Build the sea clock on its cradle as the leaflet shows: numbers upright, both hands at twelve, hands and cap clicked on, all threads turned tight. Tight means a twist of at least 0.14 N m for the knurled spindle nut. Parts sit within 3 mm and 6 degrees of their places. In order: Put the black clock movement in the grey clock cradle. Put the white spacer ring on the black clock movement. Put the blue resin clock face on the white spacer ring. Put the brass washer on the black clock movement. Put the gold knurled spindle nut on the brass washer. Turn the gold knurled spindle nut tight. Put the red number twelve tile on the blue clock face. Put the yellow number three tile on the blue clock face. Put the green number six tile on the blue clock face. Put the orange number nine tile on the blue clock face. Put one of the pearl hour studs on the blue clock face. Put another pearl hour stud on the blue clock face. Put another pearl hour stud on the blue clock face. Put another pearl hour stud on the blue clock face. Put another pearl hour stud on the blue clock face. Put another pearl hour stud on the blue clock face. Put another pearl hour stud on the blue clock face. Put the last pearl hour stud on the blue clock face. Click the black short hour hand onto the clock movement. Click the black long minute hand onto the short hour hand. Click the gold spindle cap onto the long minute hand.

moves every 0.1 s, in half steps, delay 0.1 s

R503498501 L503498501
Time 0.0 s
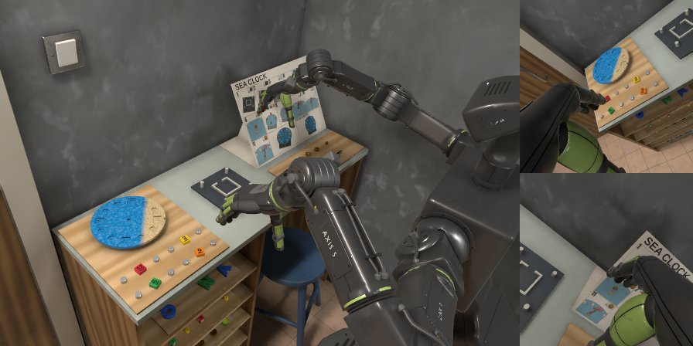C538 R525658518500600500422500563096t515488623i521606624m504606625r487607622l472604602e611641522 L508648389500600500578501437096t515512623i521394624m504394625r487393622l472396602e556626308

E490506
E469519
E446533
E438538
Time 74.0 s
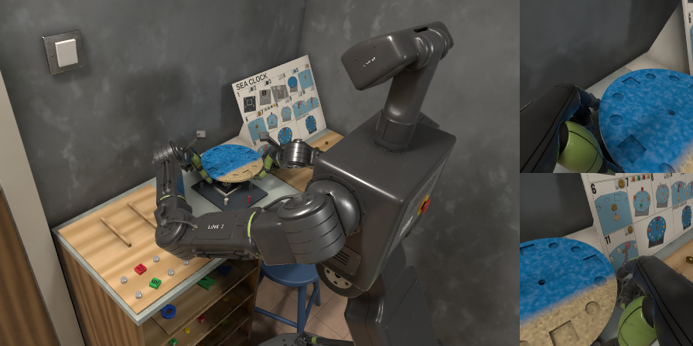C538 R516704511450586511517497599043t515507618i515586618m506544575r490540567l478539560e607689496 L472704507556580520535499407062t515506624i515401626m506456574r490459566l478461559e471666400

Ri501499501 L504496498
Li502499499
Li501498499
L504496498i501498498
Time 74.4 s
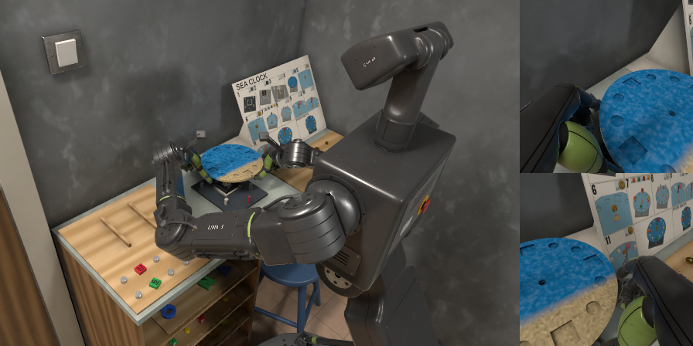C538 R516704511450586511517497599043t515507618i515587619m506544575r490540567l478539560e606689496 L472704506556580521536499407062t515506624i515403626m506456574r490459566l478461559e471667399

R498498493 L504496495i501497498
R498498490502498501500 L503496490i502496497
R496498486502496501500 L500496482502498501500
R497500482500494500500 L499496476502496501500i501498500
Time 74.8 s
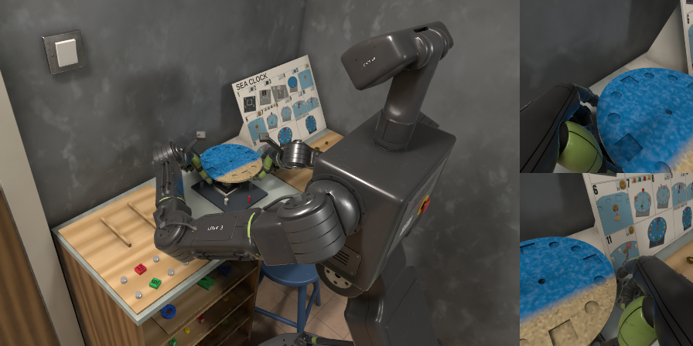C538 R516704510449586511516497599043t515507618i515587619m506544575r490540567l478539560e606689496 L472704505556580521536500407063t514506624i516399624m506456574r490459566l478461559e471667398

R495500478500494500500 L500496472502496501500
R495500475502494501500 L498496467500494500500i500501501
R493498474502492501500 L498496465500494500500i500502501
R493498474500492503500 L498496465502494501500t502500501i500502502
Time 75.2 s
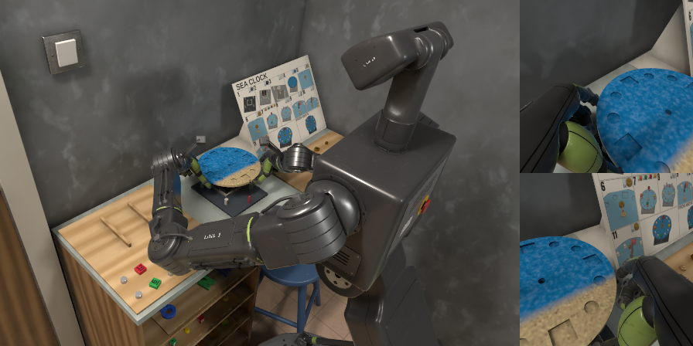C538 R514705506449585509512497599043t515507618i515587619m506544575r490540567l478539560e606690495 L471704499555580524540500408064t514506624i516397624m506456574r490459566l478461559e469669391

R493498476500494503500 L500496469502494501500i500503502
R495498481502494501500 L500496474t503500501
R497498485i501498501 L501496480500498500500i501505502
R496500489500496500500 L501498486499498502500t503497501
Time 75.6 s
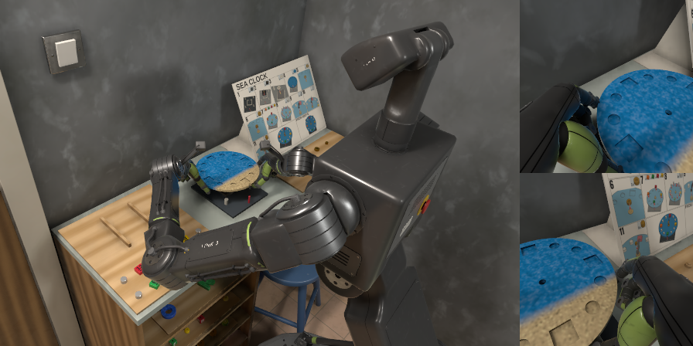C538 R513705501447585507508496600043t515507618i515587619m506544575r490540567l478539560e606691493 L470704493553581526543501410067t514509624i514397625m506456574r490459566l478461559e467670384

R498500493 Li502505501
Ri501497500 L504496498500500500500t502496501i502505501
Lt502496501
Lt503495500
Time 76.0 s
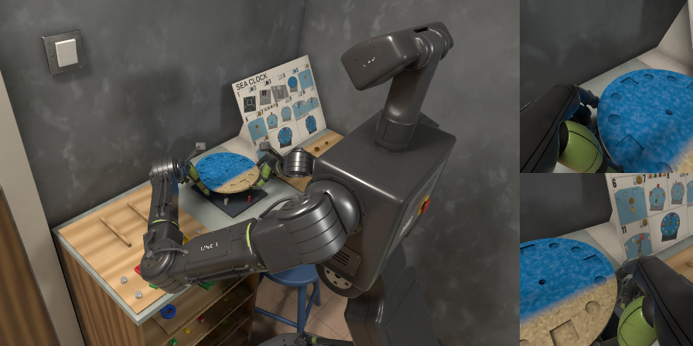C538 R513705501447585506507497600043t515507618i515587620m506544575r490540567l478539560e606691493 L470704492552581526544501410064t515508624i515400625m506456574r490459566l478461559e467670382

L504498501
R501500498 L506500499502500501500
R501502498503498500500 L506502499
R501504498 L506504499t501498501i502503501
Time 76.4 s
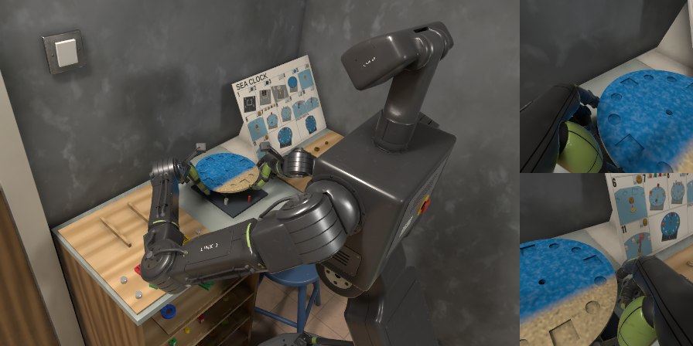C538 R513705501447584506507497600043t515507618i515586620m506544575r490540567l478539560e606691493 L470704492552581527544501410062t516505624i515400625m506456574r490459566l478461559e467671381

R501508498502498501500e505494507 L506506499
R501510498 L506508499
R501510498 L506510499t501498501
R500510497 L503510500
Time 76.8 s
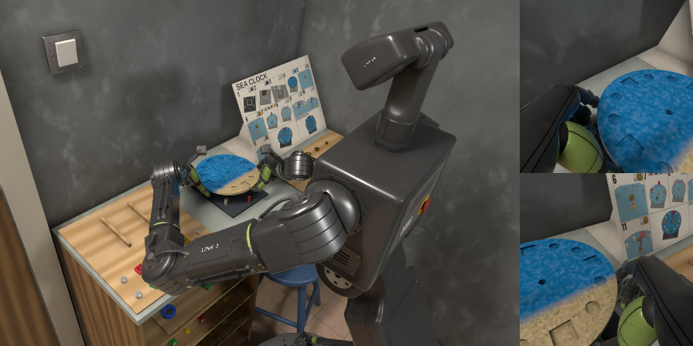C538 R513707501446584507506496600043t515507618i515586620m506544575r490540567l478539560e607690494 L470706492552581527544502410062t516506624i515400625m506456574r490459566l478461559e468671381

R498510499i502498499 L503508500
R498508499 L504506501
R500504497 L504506501t501497501
R500500497
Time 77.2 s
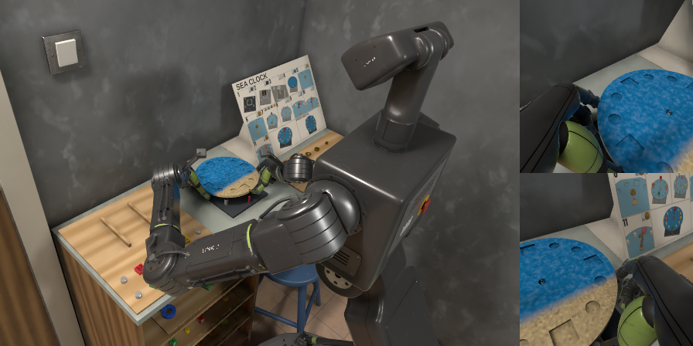C538 R513710501446584507506496600043t515507618i515586619m506544575r490540567l478539560e608691493 L470708492552581527544502410063t515506624i515400625m506456574r490459566l478461559e468672381

Ri501498501
hold
Li501503501
hold
R501500498500498500500 L506498499502498501500i501504502
R500502500 L506500499i501505502
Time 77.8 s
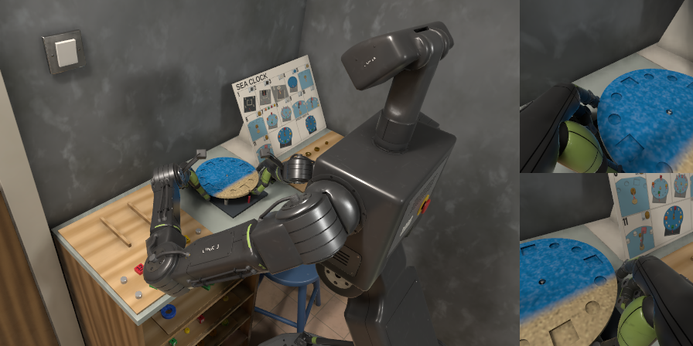C538 R513710501446584507506496600043t515507618i515586619m506544575r490540567l478539560e608691493 L470709492552581527544502410063t515506625i515400625m506456574r490459566l478461559e468672381

R500504500 L506502499i501506502
R500504497 L506504499
R500506497 L504504501
R500508497 L506506499t502498500
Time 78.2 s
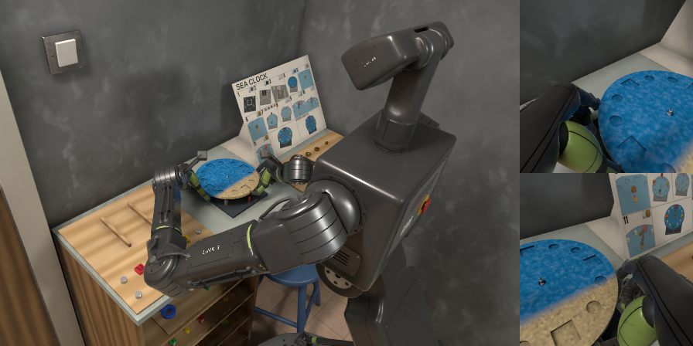C538 R513711501446584507506496600043t515507618i515586619m506544575r490540567l478539560e609691493 L470710491551581528546502411062t515506625i515402626m506456574r490459566l478461559e469673380

R501506498 L506506499i501503501
R501504498i501499500 L506506499
Lt500501500i501502501
Lt499502500i501501501
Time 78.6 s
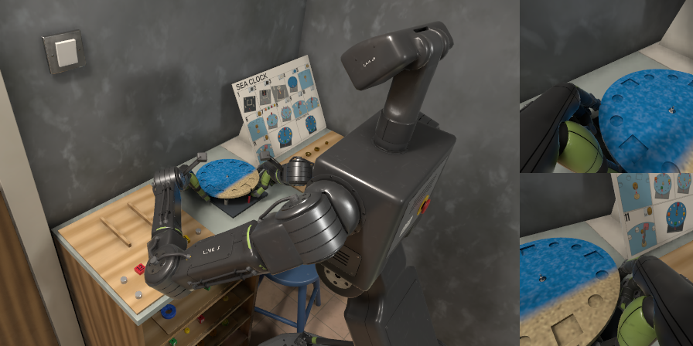C538 R513712501446584506505496600042t515507618i516585619m506544575r490540567l478539560e609691492 L470711492551581528546502411059t516504625i515403626m506456574r490459566l478461559e469673381

Ri499501500 Li501500500
hold
Li501499500
Ri500501500
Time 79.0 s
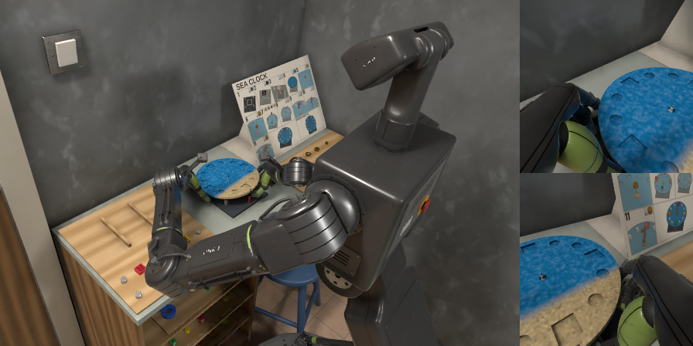C538 R513713501446584506505496600042t515507618i515585619m506544575r490540567l478539560e609691492 L471711492551581528545502411062t515506625i515402626m506456574r490459566l478461559e469674381

Ri500501500
R502498501
hold
R503498500
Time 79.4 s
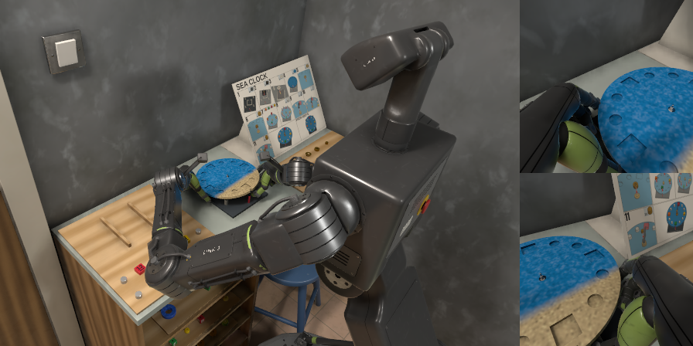C538 R513713501446584506505496600043t515507618i515586619m506544575r490540567l478539560e609691492 L471711492551581528545502411063t515506625i515400626m506456574r490459566l478461559e469674381

hold
hold
R506492499500498500500 L505494497500498500500i502502500
R509488502500496500500 L508492496e494494495
R507488501 L508490496
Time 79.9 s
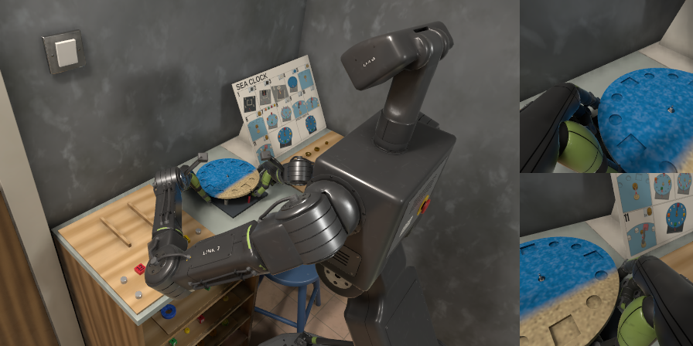C538 R514712501446584506504496600043t515507618i515586619m506544575r490540567l478539560e610690493 L471711491551581529546502411062t515506625i515401626m506456574r490459566l478461559e469674380

R504488498 L505490497500500500500i501501500
R504488498 L504492498
R501490498 L503492500
L500492500
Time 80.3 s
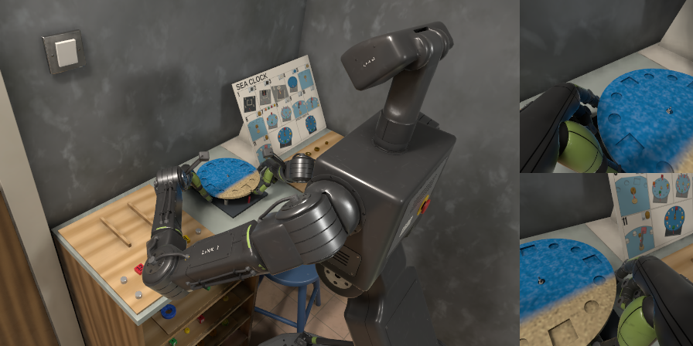C538 R514710501446584505504496600043t515507618i515586619m506544575r490540567l478539560e611690494 L472710491551581529547502412063t515506625i515400625m506456574r490459566l478461559e468673380

R498496496 Lt501500500
R498496496502502501500 L497496500500502500500t501500499
R498496496 L497496500500504500500i500501501
Ri500499500
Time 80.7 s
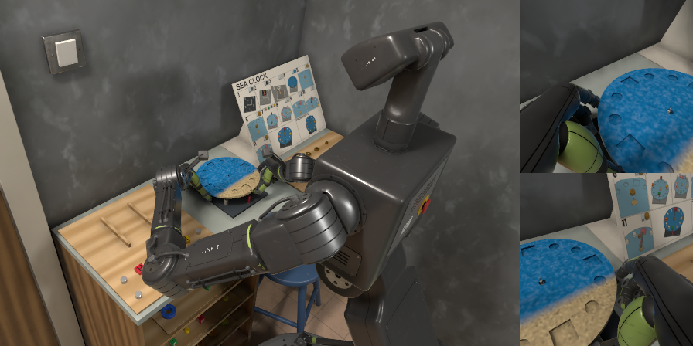C538 R514710501446584506505496600043t515507618i515587619m506544575r490540567l478539560e610690493 L471709491551581528546502411062t515506624i516401625m506456574r490459566l478461559e468672380

hold
hold
R500500497500502500500i501499500 L500496500500500503500
R500500497499502502500 L499496502500502503500t501500501
R500500497499502502500 L499496502499502502500
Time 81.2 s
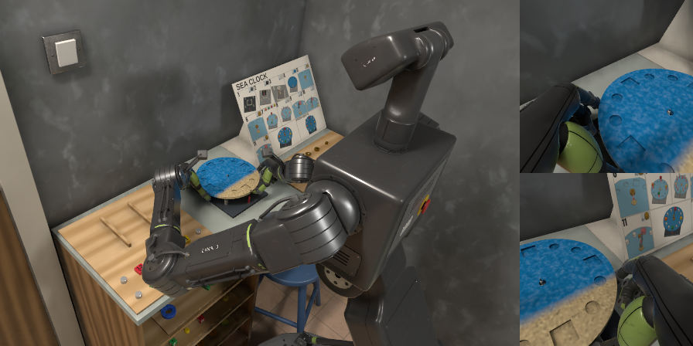C538 R514710501446584506505496600043t515507618i514587619m506544575r490540567l478539560e609691493 L471709492551581528545502411063t515506624i515400625m506456574r490459566l478461559e468672381

R498500499499502502500 L500498500499502502500
Ri501499500
R500498497
Lt501498500
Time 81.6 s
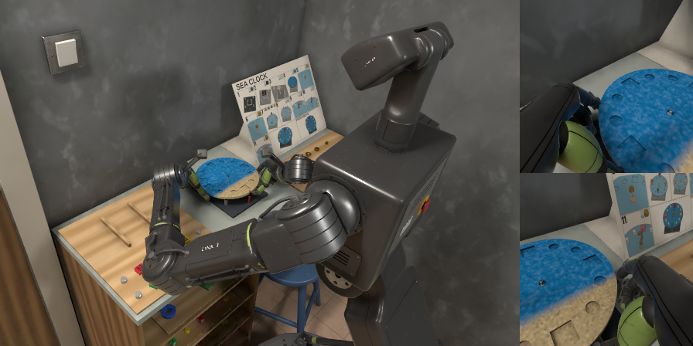C538 R513710501445583506507497600043t515507618i515586619m506544575r490540567l478539560e609691492 L470709492551582527544502410064t515507624i515400626m506456574r490459566l478461559e468671381

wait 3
L501498498
R498500499 Lt502498501
L501500498
R500502497 L501502498
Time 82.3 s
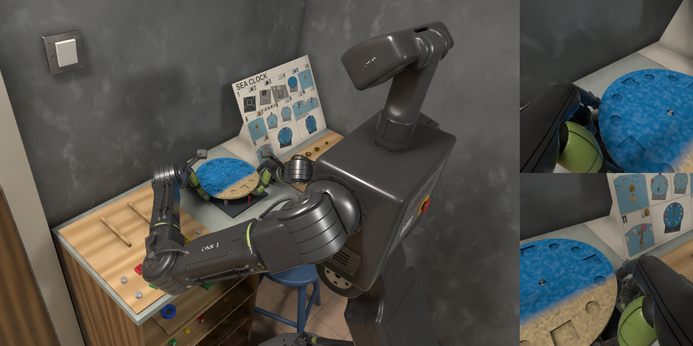C538 R513711501445583506507497600043t515507618i515586619m506544575r490540567l478539560e609691492 L470709492551582527544502410063t515506624i515400625m506456574r490459566l478461559e468671381

L501502498
R501500498
hold
R501498498i501499501
hold
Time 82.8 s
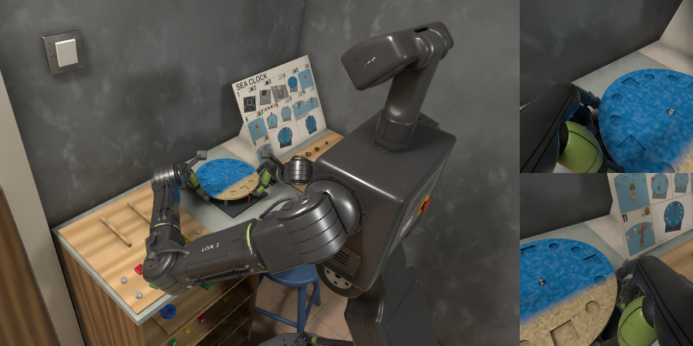C538 R513711501445583506507497600043t515507618i515587620m506544575r490540567l478539560e609691492 L470710492551582527544502410063t515506624i515400625m506456574r490459566l478461559e468672381

L501498498
R501498498 L501500498
R503500497i501498500 L503502500
R504500498 L503502500
R504500498 L501502498i501502500
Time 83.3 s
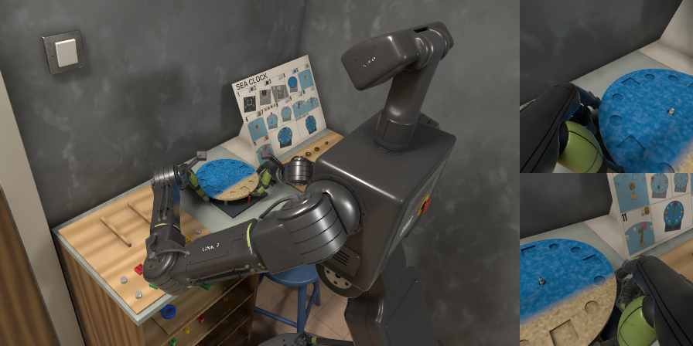C538 R513712500445583506507497600043t515507618i515587620m506544575r490540567l478539560e610691492 L470711492551582527544502410063t515506624i515400625m506456574r490459566l478461559e468672382

R504500498 L501502498
R504500498i501499499 L501502498
R504498498 Lt502499500i501500500
hold
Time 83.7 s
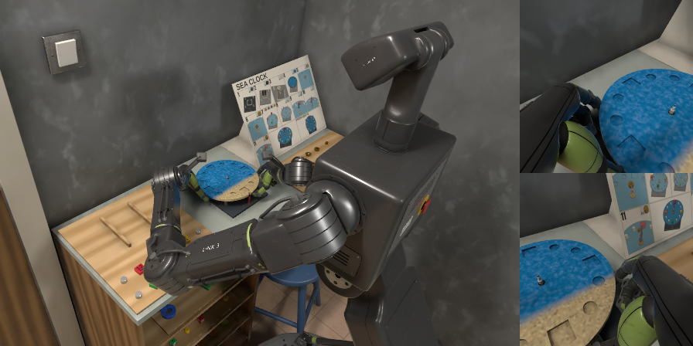C538 R514712500445583506507497600042t515507618i516585619m506544575r490540567l478539560e610691492 L470712492551582527544502410062t515506625i515401625m506456574r490459566l478461559e468672382

Lt502500500
hold
Li500499500
R504498498502494501500
R506500499500486500500i500501500e519484521 L503496497500500503500
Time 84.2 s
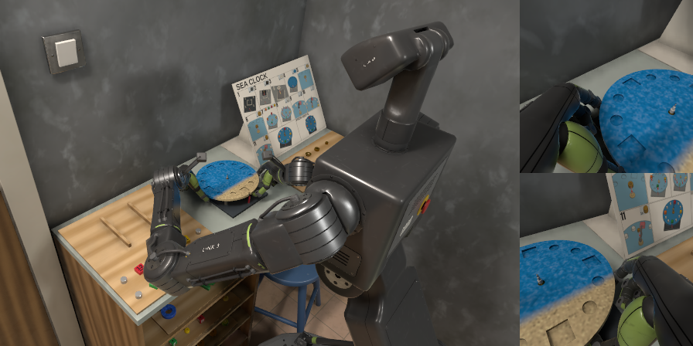C538 R514712500445583506506497600042t515507618i516585619m506544575r490540567l478539560e611691492 L470712492551582527544502410063t515506624i515400625m506456574r490459566l478461559e468672382

R506500499497482500500
R506496502494482501500i500501501 L504496498500498503500
R507496501489484501500i500500501 L504496498502498504500
R506494499486486501500 L503496497i500501501
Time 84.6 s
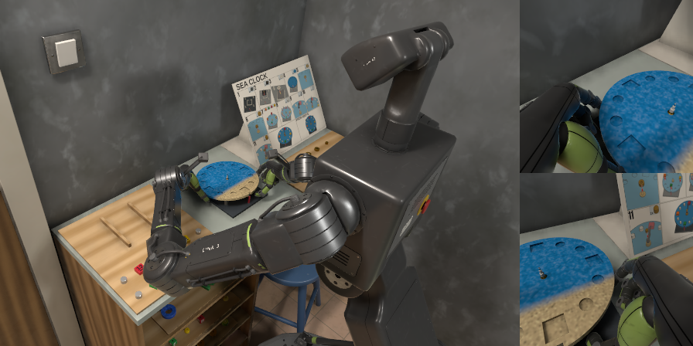C538 R515712501445583496494500600043t515507618i515587619m506544575r490540567l478539560e616687496 L470711492549583527545503411063t516506624i515399625m506456574r490459566l478461559e468672381

R503494500487488500500 L503496497500500503500
R500494500489492501500i500499500
Lt501500501i501502501
R503498497497498500500
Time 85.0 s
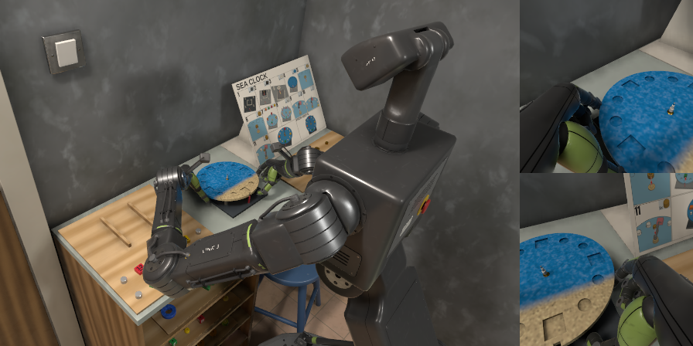C538 R516712500445582484487510599043t515507618i514587620m506544575r490540567l478539560e619683500 L470711492547584527545504411063t515506624i514399625m506456574r490459566l478461559e468672381

hold
Ri501498500
Lt501499500
R498498499 L500498500i502502500
hold
R498500499 L500500500
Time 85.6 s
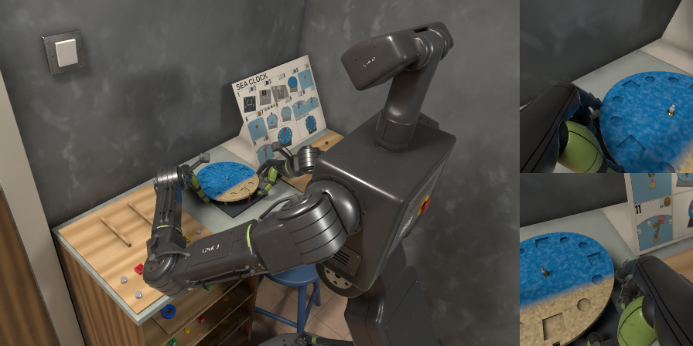C538 R516712500445582484486511598043t515507618i514586620m506544575r490540567l478539560e620683500 L470711492547584527545504411063t515506624i514401626m506456574r490459566l478461559e468672381

R498504499i502499499 L503502500
R500504497 L504504498i502498499
R500504497 L504504498i502498498
R500504497 L504504498i502497498
